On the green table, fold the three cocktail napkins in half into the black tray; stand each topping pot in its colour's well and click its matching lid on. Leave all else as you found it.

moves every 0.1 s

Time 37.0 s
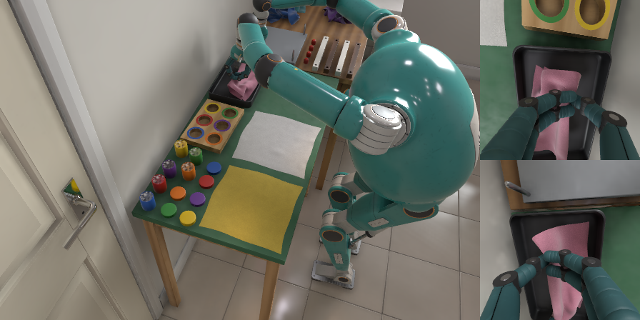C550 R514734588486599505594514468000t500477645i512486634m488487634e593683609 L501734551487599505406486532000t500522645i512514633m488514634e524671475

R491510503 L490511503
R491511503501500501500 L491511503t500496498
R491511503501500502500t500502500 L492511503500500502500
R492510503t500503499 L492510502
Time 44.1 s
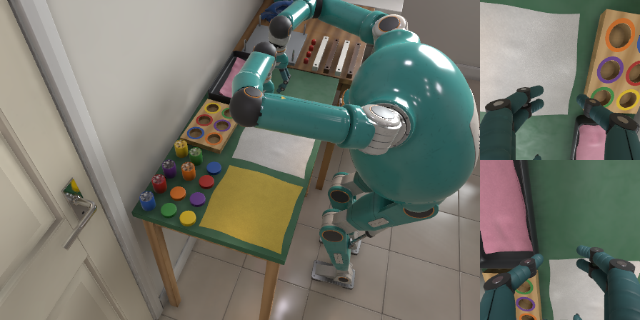C550 R532730533495600502594506467050t500466646i512533647m488533647e572686595 L518729496494600502406494533050t500534645i512467647m488467647e507659422

R515504460499500498500e479493480 L514504460499500497500e504496465
R514506463499500498500e480493479 L513505464499500497500
R513507468499500497500e482500479 L512507468499500497500
R511506472 L511507472499500498500
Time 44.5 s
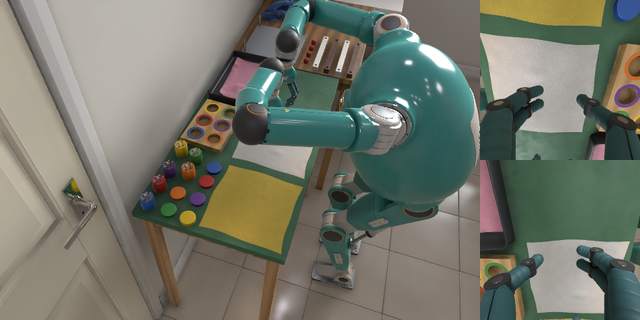C550 R538732517498600501594502467050t500466646i512533647m488533647e563684586 L524732480498600501405497533050t500534645i512467647m488467647e509658408

R510507477499499498500 L510507476499500498500
R509508481499499498500 L508508481499500498500
R507514486499500498500 L507513486499500498500
R505518489 L506519489
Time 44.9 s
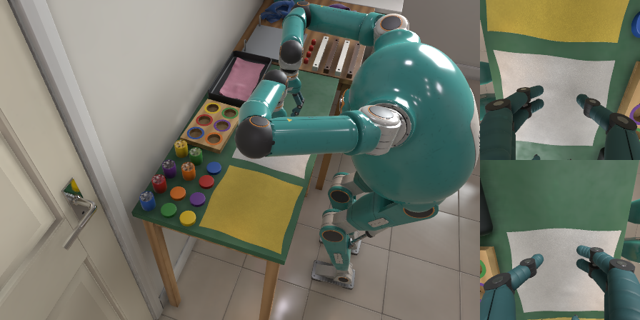C550 R542736508501600500594499467050t500466646i512533647m488533647e559688580 L528736471501600500405500533050t500534645i512467647m488467647e511660400

R504520492499500499500 L504521492499500499500
R503519494 L503519494
R502512497 L502511497
hold
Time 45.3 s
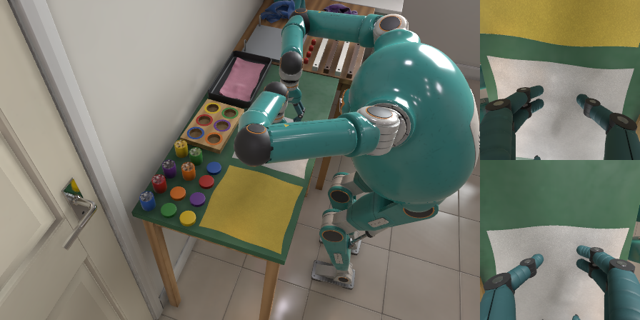C550 R543744505502600500594498467050t500466646i512533647m488533647e558693578 L529744468502600499405502533050t500534645i512467647m488467647e510665399

hold
hold
R500504500 L499504500
R499508500 L499508499
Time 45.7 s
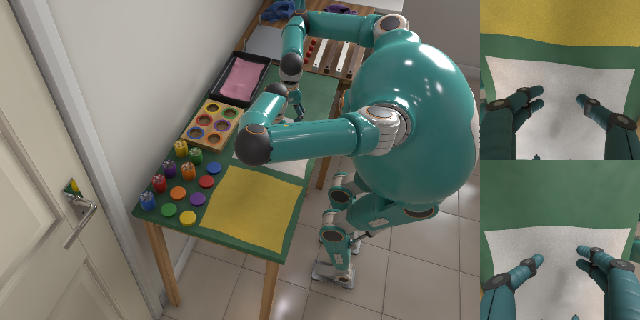C550 R543745505502600500594498467050t500466646i512533647m488533647e559693578 L529745468501600499406501533050t500534645i512467647m488467647e510665399

R499509500 L500510499
R499509500 L500509499
R500508500 L500508499
R500507501 L500507499
